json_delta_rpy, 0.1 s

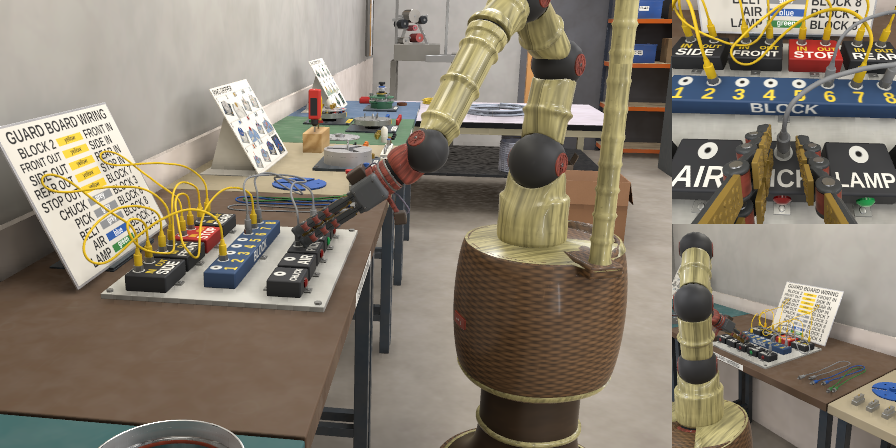R 595 156 931, 75 -29 -59, -32 -94 5, 24. Base. Camera 851 1497 1322, -22 -94 -27, -97 23 1

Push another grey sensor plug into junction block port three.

{"arm": {"position": {"x": -2.0, "y": 0.8, "z": 2.2}}}
